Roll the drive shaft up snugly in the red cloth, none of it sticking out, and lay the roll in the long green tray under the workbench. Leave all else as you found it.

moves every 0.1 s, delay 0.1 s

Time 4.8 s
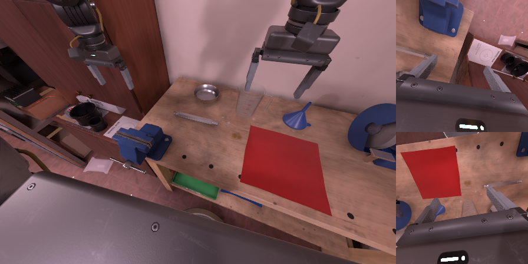C553 R546550324500600500403500524110e580466266 L423570361500600500403500524110e393483307

hold
B500500495
B500500483
B500500467
R503500500 L503500500 B500500452
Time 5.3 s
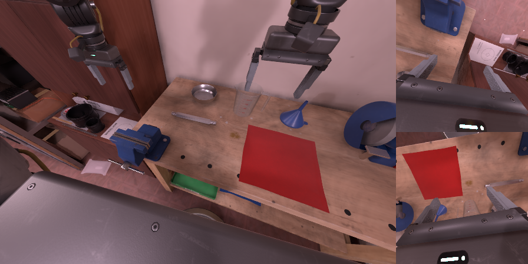C553 R546550324500600500403500524110e581466266 L423570361500600500403500524110e394483307

L504499501 B500500440
R503500499 B500500432
B500500429
L500500499 B500500430
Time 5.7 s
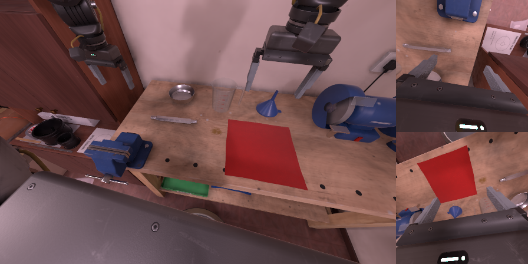C553 R546550324500600500403500524110e580466266 L423570362500600500403500524110e393483307

B500500436
B500500445
B500500457
R499500500 L499500499 B500500473
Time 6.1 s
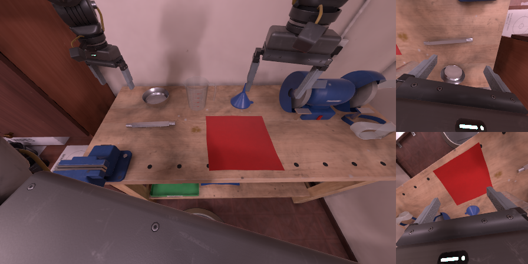C553 R546550324500600500403500524110e580466266 L423570362500600500403500524110e393483307

R498500500 L498500499
L496500499
hold
hold
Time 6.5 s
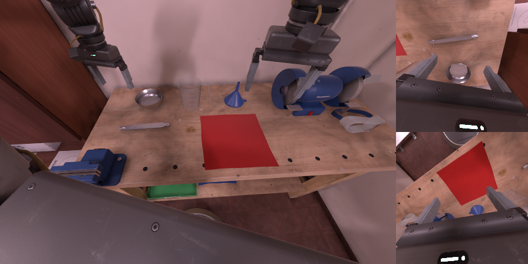C553 R546550324500600500403500524110e580466266 L423570361500600500403500524110e394483307

R501500500
R501500500
hold
hold
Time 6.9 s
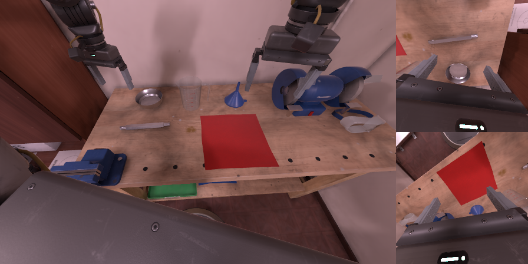C553 R546550324500600500403500524110e580466266 L423570361500600500403500524110e393483307

hold
hold
hold
hold
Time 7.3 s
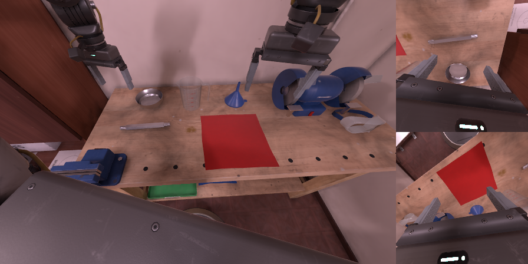C553 R546550324500600500403500524110e580466266 L423570361500600500403500524110e393483307

L499499499
L496498499500499499500
L493496498501498498500
L491495498501498498500
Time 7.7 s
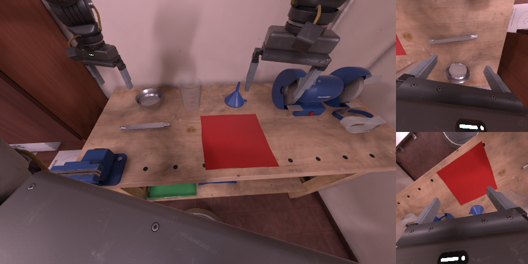C553 R546550324500600500403500524110e580466266 L421570361501600500403501523110e391483305

L489494496502497498500e490498488
L487493496502497497500e488498485
L485492494502496496500e484499483
L483492493501496495500e481502482
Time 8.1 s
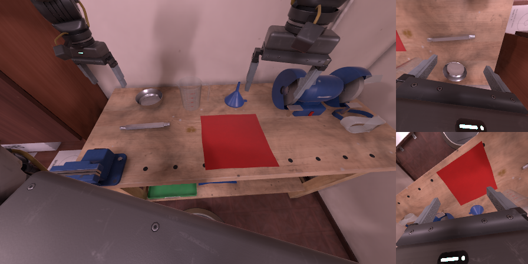C553 R546550324500600500403500524110e580466266 L416567359505600503402505518110e386483300

L482493492502496494500e480503479
L481494491502495493500e478505477
L481494490502495493500e476507476
L481495489502495492500e475509475
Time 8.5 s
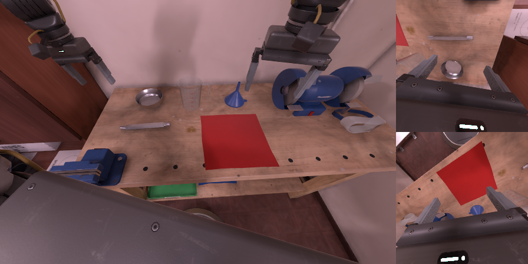C553 R546550324500600500403500524110e580466266 L408564356515599507402514512110e377485291

L482497487502496491500e474512473
L484499486502496489500e473516473
L487500487502497488500e472519474
L489502487502497487500e472523475
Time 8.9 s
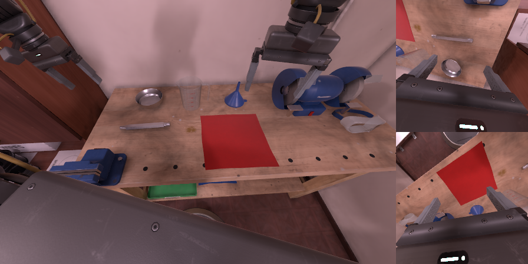C553 R546550324500600500403500524110e580466266 L402563351529595511404528508110e366491280

L493505487502498487500e473526476
L497507487502499486500e475530478
L502508489502501485500e476533481
L507509490502502484500e477537484
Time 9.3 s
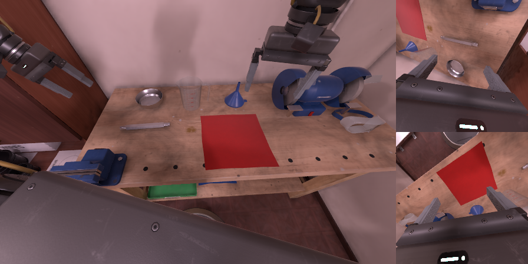C553 R546550324500600500403500524110e580466266 L400566346547587515412547507110e355503270

L512509491502503484500
L517509493503505484500
L521509494503507484500e484544499
L525510495503508485500e487546505
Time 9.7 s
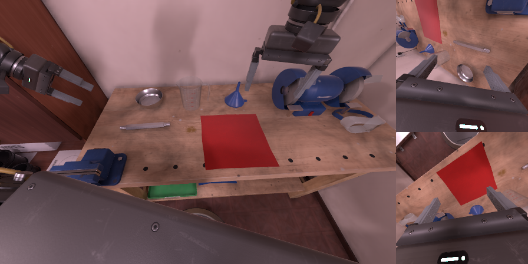C553 R546550324500600500403500524110e580466266 L406570342567573514426565515110e347520267

L529509498503509486500e490545511
L532509499503511487500e495542518
L535508500503513488500e498539524
L538507500504514490500e502537529
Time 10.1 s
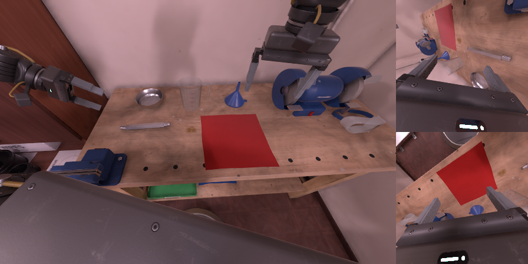C553 R546550324500600500403500524110e580466266 L419573342581559506442577528110e345537274

L540505500504515492500e506531533
L543503499505516494500e510527537
L544501498506517496500e514520540
L544497498507518498500e518511543
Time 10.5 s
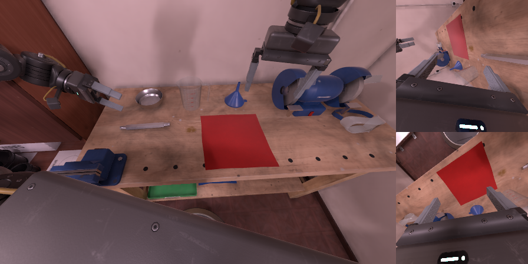C553 R546551324500600500403500524110e580466266 L436575342585551491458579545110e349549289

L542495496507518499500e520502541
L541494494508518501500e522497541
L538492492508518503500e524489540
L535492492509518505500e526482539
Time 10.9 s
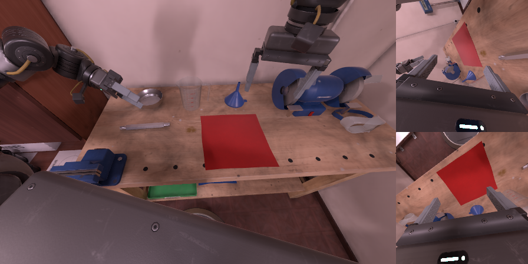C553 R546550324500600500403500524110e580466266 L453573339580554475471572563110e358548306

L531491492510517506500e528476534
L528491491510517507500e528471531
L523492491510516509500e528464526
L519492492511515510500e528460521
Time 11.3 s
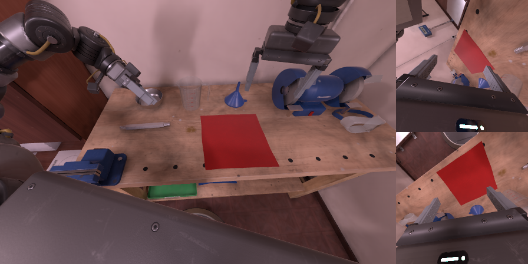C553 R546550324500600500403500524110e580466266 L464569336567566465481560578110e369536319

L514492494511513511500e527460516
L510492495511512512500e527459512
L506492497511510512500e526457506
L502491498512509512500e524456500
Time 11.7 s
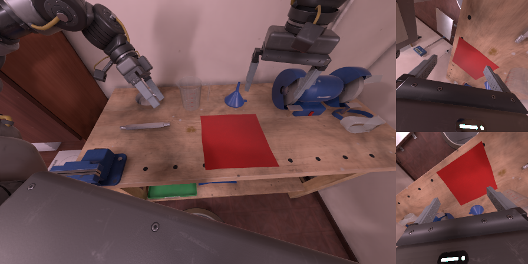C553 R546550324500600500403500524110e580466266 L469566334549581466487545589110e380519324

L499491499511508512500e523457496
L497490501511507513500e523457493
L494489502510505512500e522460490
L493489503510504512500e520462488
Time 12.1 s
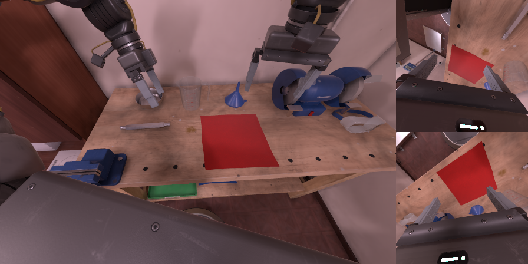C553 R546550324500600500403500524110e580466266 L468562334531592476490528595110e389502321

L491489503510503511500e518465486
L490488503509503511500e517467484
L490488503508502510500e516471483
L490488503508501509500e515474483
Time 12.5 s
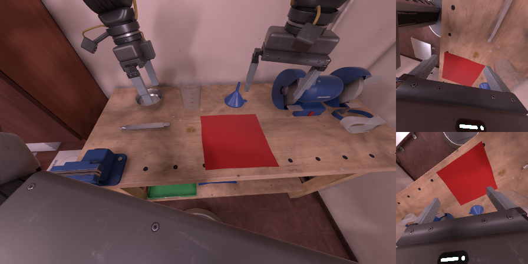C553 R546550324500600500403500524110e580466266 L464558336516598487491515598110e396489315

L490488503507500508500e512477484
L490489502506500508500e511480485
L491491502505500507500e510483487
L493492502504500505500e508486488
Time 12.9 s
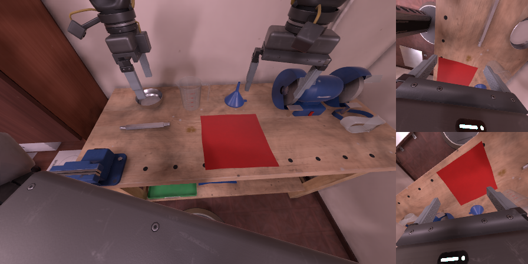C553 R546550324500600500403500524110e580466266 L460553337505600496490505599110e400480309

L494493501504500504500e506488490
L495494501503500503500e505492492
L497496500502500502500e504495495
L498498500
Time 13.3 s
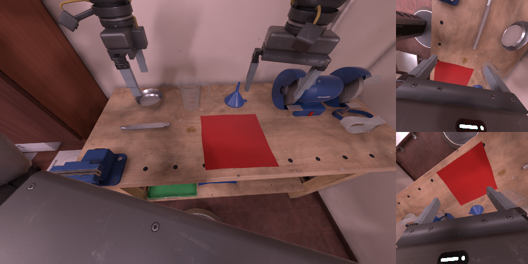C553 R546550324500600500403500524110e580466266 L458551337501600500490500599110e402477305

hold
hold
hold
R502501500500505500500 L503507503
R504503500500512500494 L506516507500500501495
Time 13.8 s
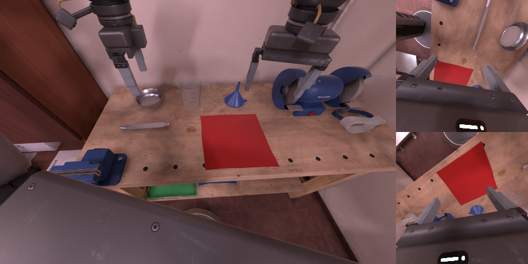C553 R546550324500600500403500525110e580466266 L458551337501600500490500599110e402477306

R508506500500524500500 L511532515
R511509501500534500488 L515545521500500500491
R514511501500543500500 L518555526e520524536
R516512501500548500494e525515513 L520560528500500500495
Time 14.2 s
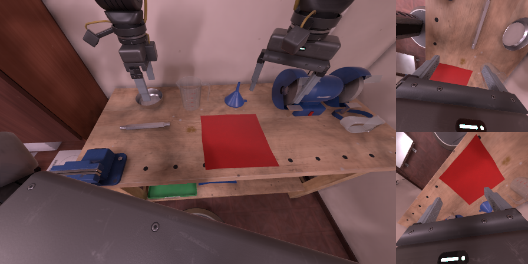C553 R549553324500600500419500559098e585468269 L462565344500600500490500599101e408484318

R517512500500550500500 L521562528
R517512500500551500494 L521561528501500500496
R516512500500551500500 L521561528e524546537
R515512499500551500495 L519562528501500499494
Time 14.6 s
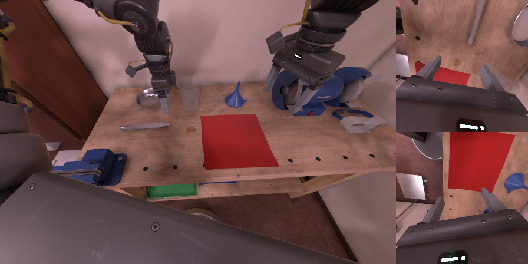C553 R555558324500600500477500597086e595475273 L470590355499600499490500599092e419499333

R515512500500551500500 L516563528
R516512500500551500494 L508558526501500500493
R517512500500551500500e516510503 L481535513501499500500e485531511
R517512499500551500494 L453507499501499499494e450517497
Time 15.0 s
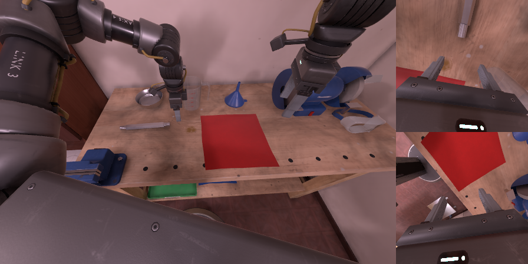C553 R562563324500600500547500588075e602480275 L475614365499600499490501599079e424516342

R514511498500551499500 L436485488501500499500
R513510497500551499493 L433477483501500500495
R516511499500551500500 L435474483500500500500
R520514500500552500494 L438475483499500500494
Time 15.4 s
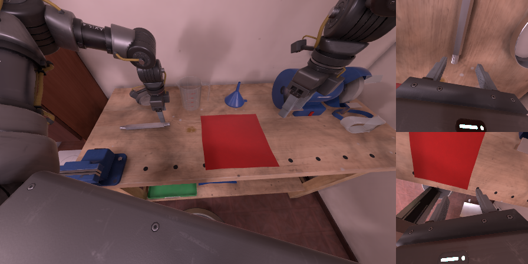C553 R569568324500600500594500535062e610485276 L451609361500600501489499599068e398515334

R520514501500552500500e515512501 L439480483e445495464
R517513500500551500493e514511500 L442489484e452500466
R516512499500551500500e514512500 L458511489
R518514500500551499489e515514500 L476531494500500501500
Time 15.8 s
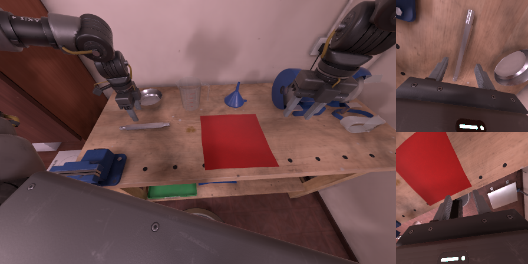C553 R576573324499600500593500464049e616491276 L427603355500600500489500599062e378516321

R525519501500551500500e518517499 L491534498
R530525502500550500492e520520498 L499525500
R528528500500546500500 L501512500
R521531498500540500500
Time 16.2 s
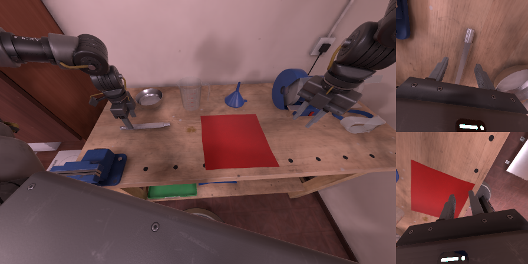C553 R586582324500600500546500411030e623498276 L423615353499600500489500599062e377522322

R511537499500529500500
R505543500500520499500
R502537501500512499500 L500501501
R501525500500507500500
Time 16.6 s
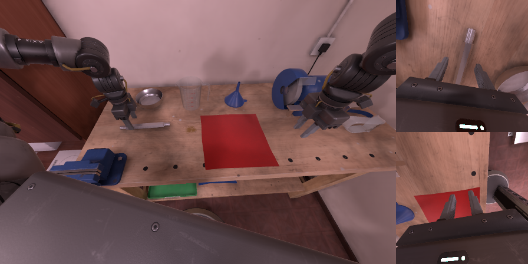C553 R591597324500600499510499400030e628509280 L423615354499600500489500599062e377522322

R500512499
R500504499501501500500
hold
hold
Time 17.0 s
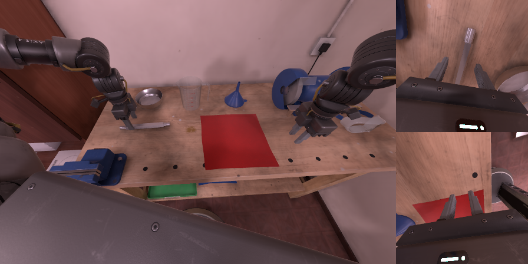C553 R591602324500600500505500400030e628511281 L423615354499600500489500599062e377522322

L500500500
L504501501
L509504502
L516510504500499499500
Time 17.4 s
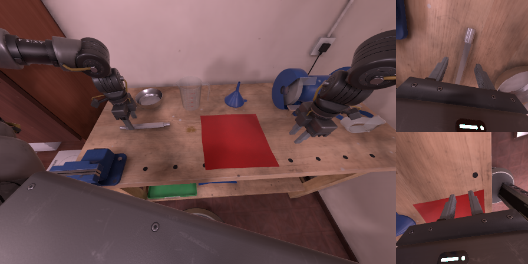C553 R591602324500600500505500400030e629511280 L424615354499600500489500599062e378522323

L522517506e515514517
L521520506e515517517
L514519503
L506513501
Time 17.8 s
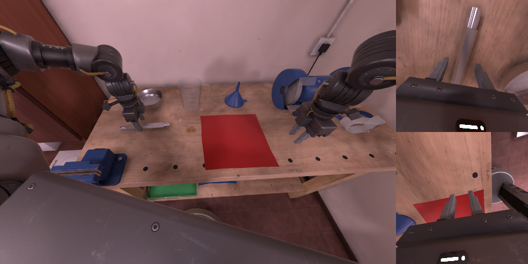C553 R591602324500600500505500400030e628511280 L431622356500600500488500599062e384527329

L502506500
hold
hold
L500500500500500500460
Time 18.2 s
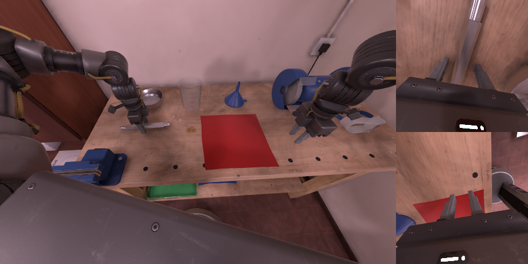C553 R591602324500600500505500400030e629511281 L432625356500600500488500599062e384528330

L500500500500500500460
L499500499500500500460
L500500499500500500460
L500500500500500500463
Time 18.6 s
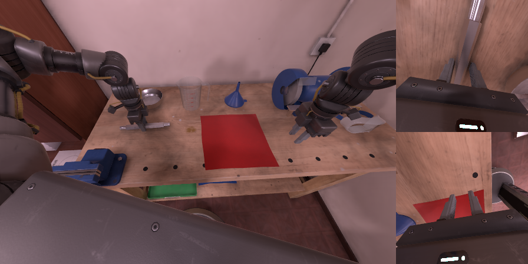C553 R591602324500600500505500400030e628511280 L432625356500600500488500599028e384528330

hold
L500497500
L500493500
L500486500
L500479500
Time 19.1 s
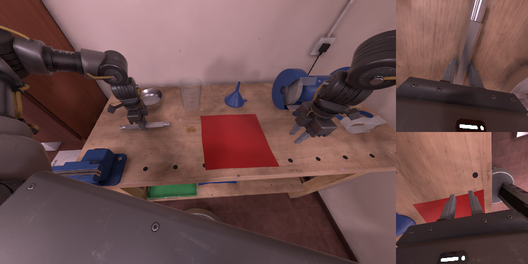C553 R591602324500600500505500400030e629511280 L432623356500600500488500599028e384527329

L500477500
L500482499
L500489500
L500495500
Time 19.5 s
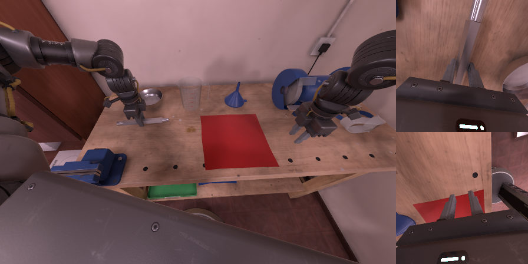C553 R591602324500600500505500400030e628511280 L432616356500600500488500599028e383524328

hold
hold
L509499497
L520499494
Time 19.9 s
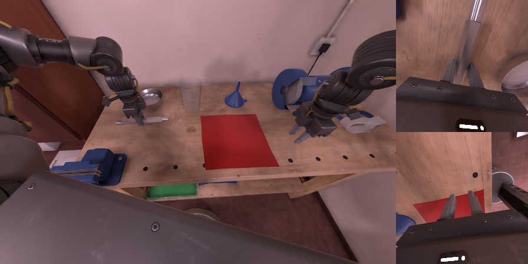C553 R591602324500600500505500400030e629511280 L432615356500600500488500599028e384524328

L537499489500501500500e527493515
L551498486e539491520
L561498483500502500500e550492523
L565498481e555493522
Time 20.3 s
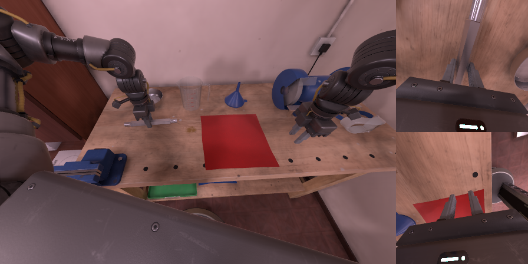C553 R591602324500600500505500400030e629511280 L449615352500600500489500599028e399521336

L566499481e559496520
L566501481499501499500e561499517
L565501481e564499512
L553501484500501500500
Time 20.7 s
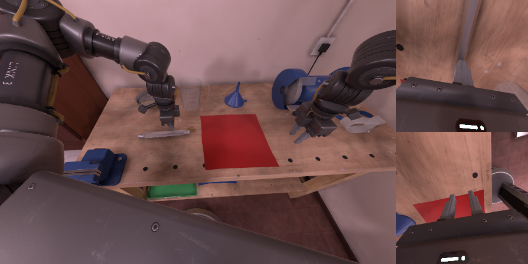C553 R591602324500600500505500400030e628511280 L475615344500600500491500600000e424519343

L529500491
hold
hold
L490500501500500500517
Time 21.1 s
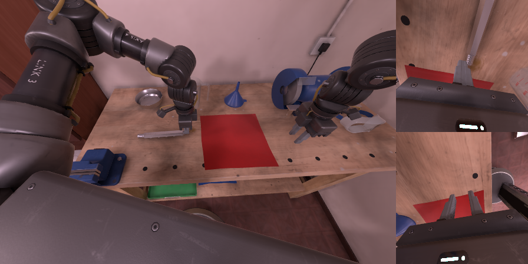C553 R591602324500600500505500400030e628511281 L486615341499600500491500600000e431519344

L482500501500500500540
L470499502500500500540
L459499503500500500540
L452501503500498500535
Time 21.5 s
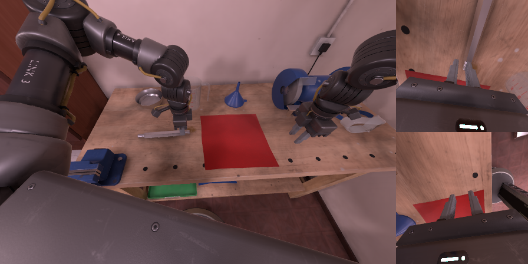C553 R591602324500600500505500400030e628511280 L477615342499600500491500600032e419519343

L453505502500497499522e454504489
L462512502
L474519502500498500500
L487522501
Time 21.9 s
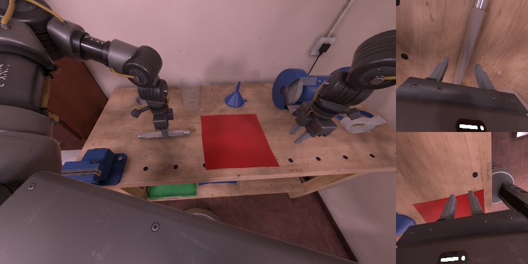C553 R591602324500600500505500400030e629511280 L460618343501600500489500599061e405523339

L496519500
L500512500
hold
hold
